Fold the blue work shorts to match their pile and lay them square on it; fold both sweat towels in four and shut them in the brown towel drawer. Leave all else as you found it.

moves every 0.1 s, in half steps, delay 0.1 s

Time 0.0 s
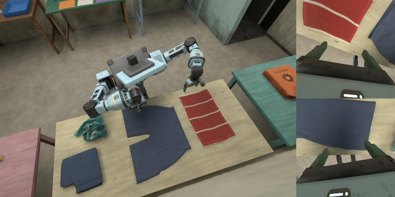C559 R472750374500600500410500457110e399710357 L582750419500600500410500457110e587701496

hold
B505500500
B517500500
B533500500
B546500500
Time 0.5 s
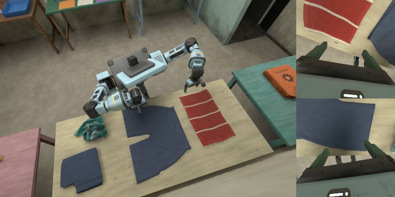C559 R475750369500600499410500457110e402709350 L584750413500600499410500457110e590701490

B553500499
B552500499
B545500500
B533500500
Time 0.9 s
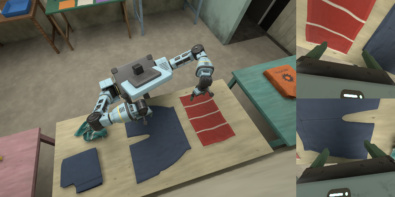C559 R485750347500600500410500457110e412710331 L595751392500600500410500457110e599701470

B516500500
hold
hold
hold
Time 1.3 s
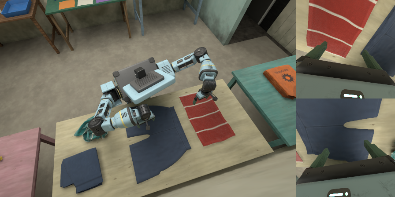C559 R486750345500600500410500457110e414710327 L596750389500600500410500457110e601701466

hold
hold
hold
hold
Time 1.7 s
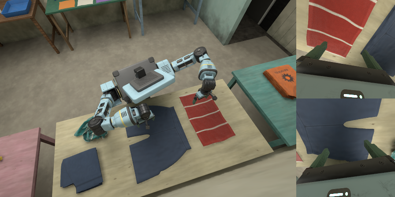C559 R486750344500600500410500457110e413710327 L596751389500600500410500457110e601701466

hold
hold
R500502494
R497504484498500500496
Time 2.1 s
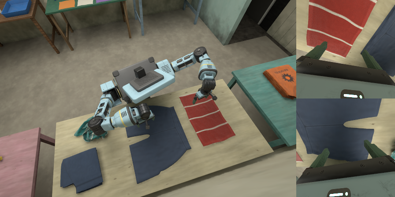C559 R486750344500600500410500457110e413710327 L596750389500600500410500457110e601701466

R494510470498502500500
R493514456496504498494
R492520440496504498500
R489524427494504498495
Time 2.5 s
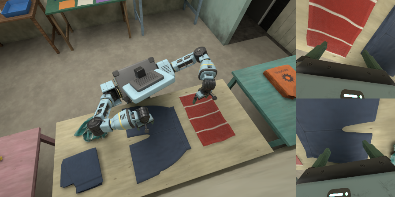C559 R485752337501600498409500458101e412712326 L596750389500600500410500457110e601701466

R487528415494504498500
R486530407492506497494e476520496
R486532405492506497500e480516497
R486530407492504497495
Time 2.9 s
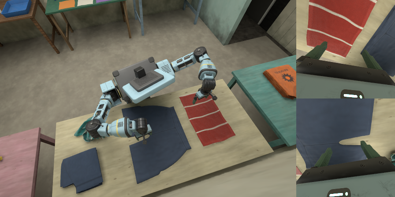C559 R483759318502600493408500462090e407717325 L596750389500600500410500457110e601701466

R486530407492504499500
R486530405492506499494
R486530405492506497500
R486530407492506497495
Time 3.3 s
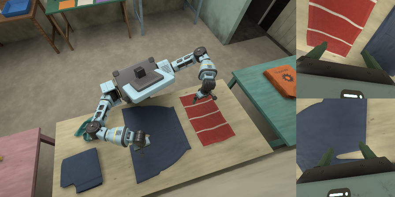C559 R480766295504599488406500466079e405723323 L596750389500600500410500457110e601701466

R486530407492506497500
R486530407490506497494
R486530407490506497500
R486530407492504499495
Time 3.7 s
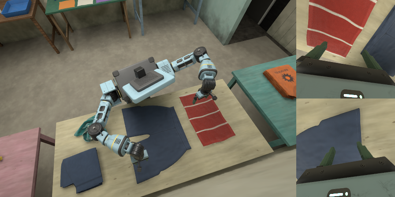C559 R476773274506598481405500470068e407728322 L596750389500600500410500457110e601701466

R489528413494504498500
R491524420492504497500
R492520436492504497500
R495516450494504498497
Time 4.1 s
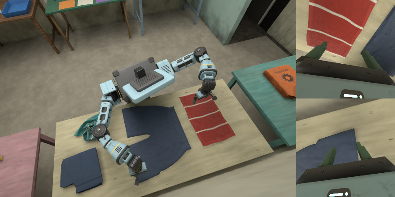C559 R474778259506597477404500473063e412731321 L596751389500600500410500457110e601701466

R498510466
R499506480
hold
R500500498
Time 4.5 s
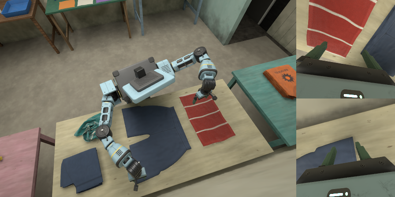C559 R473780252506597475403500474060e417733321 L596750389500600500410500457110e601701466

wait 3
L502500500
L506498502498498500500
L512498503496496500500
L518498507494492502500
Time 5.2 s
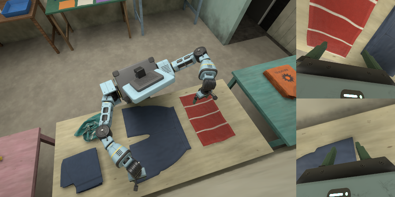C559 R473780252507597475403500474060e417733321 L597750389500600499410499456110e601701467

L525496508492490502500e503510524
L533496510490490503500e502512528
L537496512488488503500e504518532
L541498513486484503500e506526534
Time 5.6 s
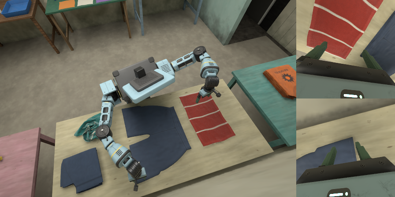C559 R473780252507597475403500474060e417733321 L604749392498600491414494449110e602705473

L545498513484484505500e506530538
L547504517484484507500e506534538
L549506517482482507500e508542538
L551512515480480507500e508550538
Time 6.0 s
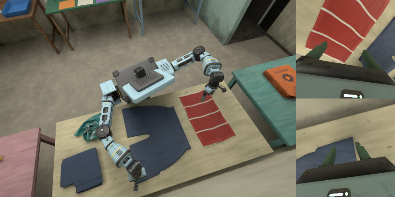C559 R473780252507597475403500474060e417733321 L613750395496598480421485441110e603710479

L551518515481482509500e508556534
L549524513481482511500e508560530
L547530507481482513500e509566521
L542536501481484515500e509572515
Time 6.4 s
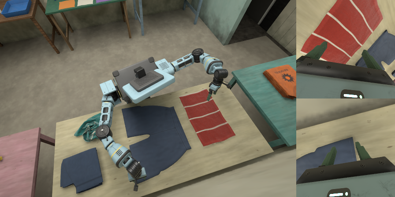C559 R473780252507597475403500474060e417733321 L624754398492593465432469433110e605722487

L536546496483488515500e508576507
L527554486485490517500
L518560473485492519500e511580481
Re500492500 L508562461487494519500e508584471
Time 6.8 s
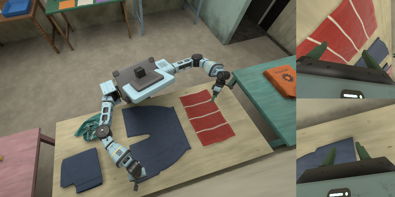C559 R473780252507597475403500474060e417733321 L632766395483585451445450433110e607743488

L497560446487498517500e507578459
L484558433489502517500e505570452
L473554420489506517500e504566438
L462546406491510513500e503558424
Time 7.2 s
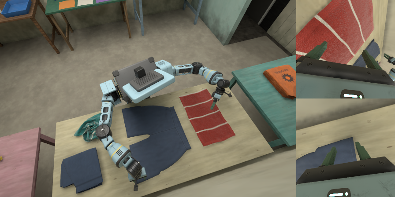C559 R473780252506597475403500474060e417732321 L629778381472577443451438439110e609759476

L449536397491512511500e501546416
L437526390493516508500e496538408
L427516388494518504500e494526402
L419508387496520500500e492512398
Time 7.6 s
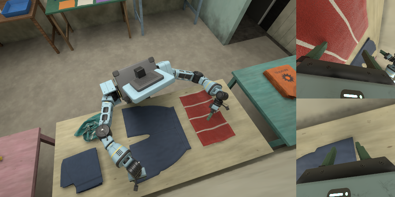C559 R473780252506597475403500474060e417732321 L616785358460572443449431448110e609768456

L411504389498522496500e488498397
L405504398502522494500e482490397
L404506412507522490500e478482403
L407508426511522485500e476472407
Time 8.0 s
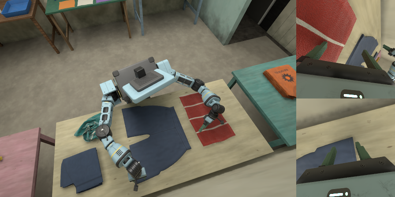C559 R473780252507597475403500474060e417732321 L599786337455574450440433456110e606767439

L414504435511522483500e473468414
L422500445511520481500e471460420
L431498452511520477500e469454428
L439494458508518475500e468452432
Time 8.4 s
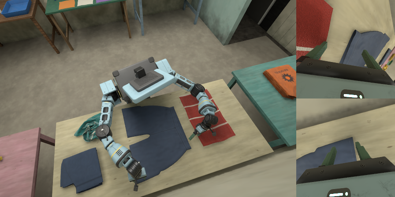C559 R473780252506597475403500474060e417732321 L579787322459585466423448462110e599757415

L448492463508514473500e466450440
L456488467508512473500e465450448
L464484470506512472500e465448454
L472484476504510472500e468452462
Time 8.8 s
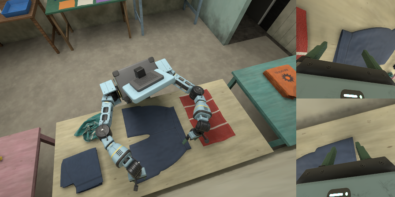C559 R473780252506597475403500474060e417732321 L569784315474594476411467468110e591746403

L479480477504508474500e466458468
L483480481502506476500e468458468
L489482483503504478500e470460476
L493482484501504480500e475466482
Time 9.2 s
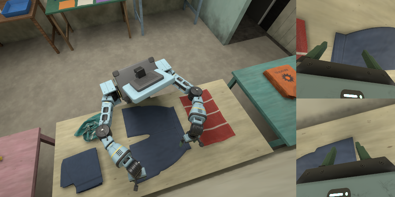C559 R473780252506597475403500474060e417732321 L566781310491597479405485472110e584737397

L495482488501504482500e477472483
L498484492501502484500e481478487
L498484492501500486500e481478489
L498490494499500490500e488484493
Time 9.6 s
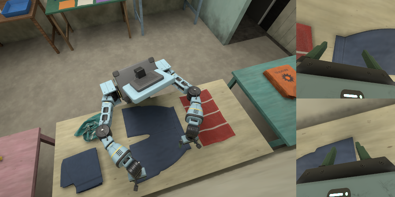C559 R473780252507597475403500474060e417732321 L565777308503598480404497474110e580732393

L500494496500502494500
L502498498
L500500500
hold
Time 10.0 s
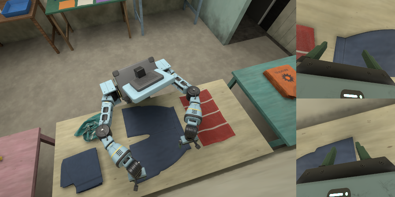C559 R473780252506597475403500474060e417732321 L565776307505598480403500474110e579730393

hold
hold
R502504500 L500506498500500500496
R502510498 L500512498500500500485
R504518498 L500522498
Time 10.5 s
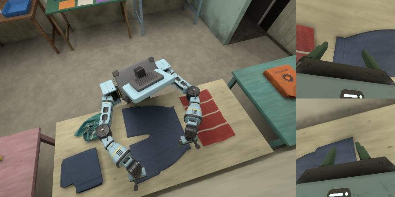C559 R474781252507597475403500474060e417732321 L565777307505598480403500474095e579731393

R506524498500500500497 L502528496500500500487
R506528498 L502534496
R506530498500500500497 L500534496500498500488
R506530498 L500536496
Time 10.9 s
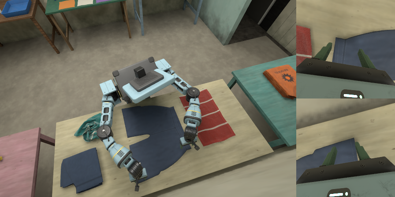C559 R475787251506597475403500474056e419735321 L565784307505598480403500474070e579735392

R508530498 L500536496500500500489
R506528498 L502534496
R504526498 L502530496498500500496
R504520498498500498500 L500522496
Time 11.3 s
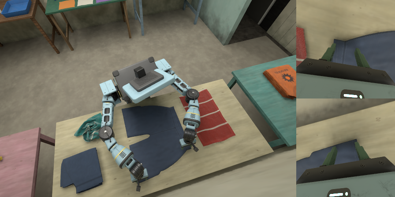C559 R476793251506597475403500474056e420738321 L565791306505598480403500474055e579739392

R502512500 L500514498500500500500
R500504500
L500502500
hold
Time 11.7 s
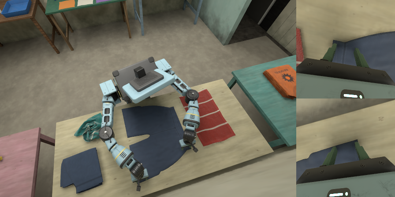C559 R476794251507596474403500474056e420739321 L565793305506598480404500474055e578740391

R500500500
hold
R500504500 L500504500
R500506500 L500506500
R500506500 L500506500
R500506500 L500506500
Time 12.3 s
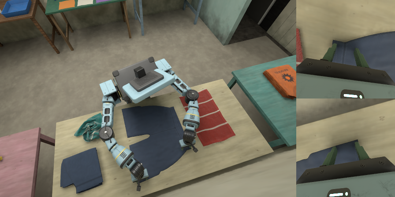C559 R476795251507596474403500474056e420740321 L565794305505598480404500474055e578740391

R500508500 L500506500
R500508500 L500506500
R500506500500500500497 L500506500
R500506500500500500509 L500508502
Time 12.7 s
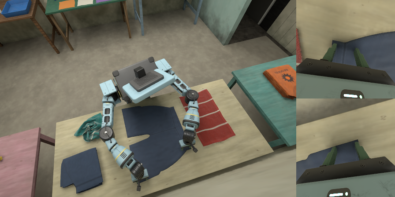C559 R476797251507596474403500474056e420740321 L565795305505598480404500474055e578741391

R500508500 L500508502
R500508500502500500490 L500506500500500500494
R502508500502500500490 L498506498
R504510502 L496508498500500500493
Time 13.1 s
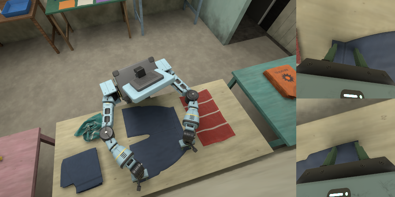C559 R476797251507596475403500474055e421740321 L565797306506598480403500474049e579742392

R506508502 L494506498
R508508501500500500500 L494506496500500500490
R508508503 L494508496500500500490
R506508504500500500490 L496508498500500500497
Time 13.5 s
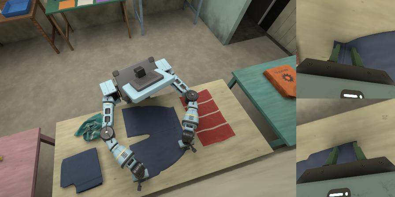C559 R478797251507596474403500474045e421740321 L564798305506598480404500474034e578742391

R506508502502500500490 L494508498
R506508502502500500490 L492508499500500502490
R508510501500500500490 L494508498500500502494
R506508502500500500490 L494508498502500500497
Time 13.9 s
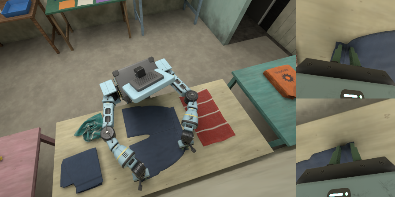C559 R479797251507596474403500475026e422740321 L563798305506598479404500474024e578742391

R506508502 L492508497
R506510500502500500495 L492508497500500502490
R508510500 L492508499500500502490
R506508502500498500494 L494508498500500502494
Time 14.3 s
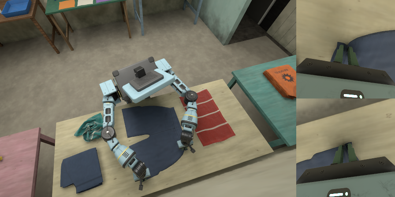C559 R480797252507596475403500475015e423740321 L561798305506598479404500474014e577742390

R508510501 L494508496
R506510500502500500497 L494510496500500500497
R508510501 L492508499
R508510501 L492510499
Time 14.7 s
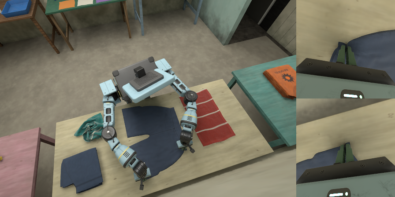C559 R481797252507597475403500474005e424741321 L560797305506598479404500473006e576742390

R508510501 L494510496
R506510502 L494508496
hold
R504508500
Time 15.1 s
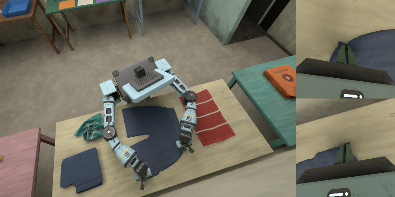C559 R482797252507597475403500474005e425741321 L559797304506598479404500473006e576742390

hold
R504510500
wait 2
R502506502
R500500504 L498504500
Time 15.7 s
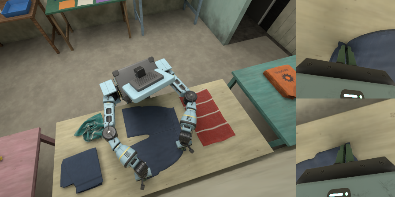C559 R482797252507597475403500474005e425740321 L559797304506598479404500473006e576742390

R500490504 L498498500
R498478506 L500490502500500502490
R497466512 L500480504
R495456516 L500474504
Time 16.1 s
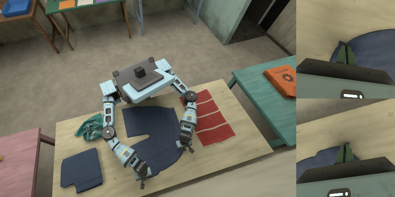C559 R482793254507597475403500474005e423738321 L559795305505598479404500474006e576741390

R495450518 L498472504500502500500
R493448522 L498470506
R494448526 L499470508498500498500
R492448527 L500472508
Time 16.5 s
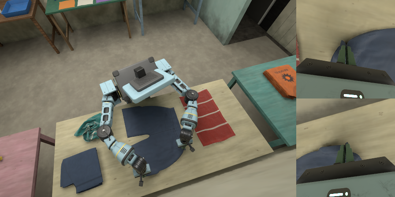C559 R480781259507597475403500474005e417732321 L559789306506598479403500474005e578738391

R492450529498500498500 L498474506498500500500
R490452529 L499476508496500500500
R490452533498500500500 L499476510
R492452535 L499478510498500498500
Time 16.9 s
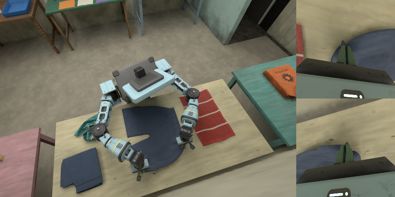C559 R478771266508596473403500474005e411727322 L558783308506597476403500475005e580736393

R490452535 L499478510498500498500
R488454537498500500500 L499478510496500500500
R489456541 L499478510496500500500
R491456543 L497480510e509486509
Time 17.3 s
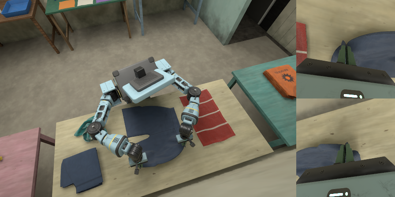C559 R476762272508596472403500474005e406723323 L558779310506596474403499475005e582735395

R489458543500500498500e475476512 L497482512498500498500e507484512
R489460543 L497484512496498498500
R489462541498500500500 L497486512
R490470539 L499490510498500500500
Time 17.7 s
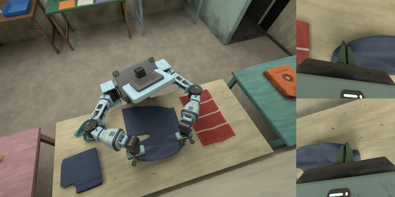C559 R473752283508595471403500474005e400718326 L557775313507596472403500474005e585732397

R492476531 L499492508
R494482524500500500500 L496494506
R497488518 L498496504
R499492510 L500498504498500498500
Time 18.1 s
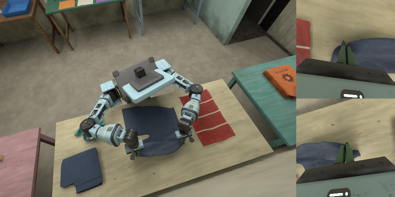C559 R472748289508595470403500474005e397716327 L557774314507596471403499474005e585731398

R498496504
L500500500500500500500
hold
hold
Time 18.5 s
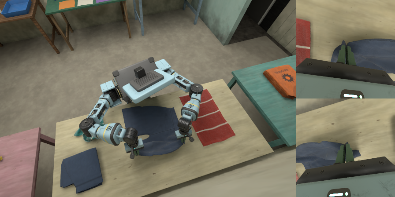C559 R472747289508595470403500474005e397716327 L557773314507595471403500475005e586731399

hold
B494501500
B484503500
B472505500
B461507500
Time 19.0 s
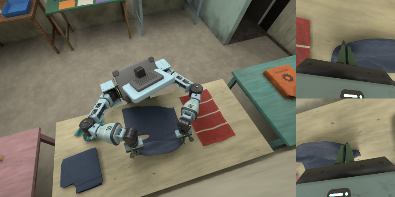C559 R471748293508595471403500474005e395716333 L556774318507595471403500475005e584731405

B451509500
B444511499
B439511499
B436511500
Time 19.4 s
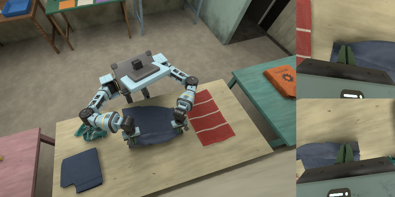C559 R465747315508595470403500474005e389716356 L549774340507595471403500475005e578731427

B436512500
B439512500
R502500500 L502500500 B444510500
B452508500
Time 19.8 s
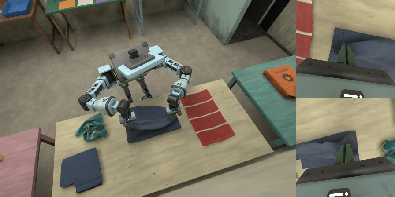C559 R458747339508595470403500474005e383716377 L543773364507595471403500475005e572731448

B461507499
B472506499
B483503500
hold
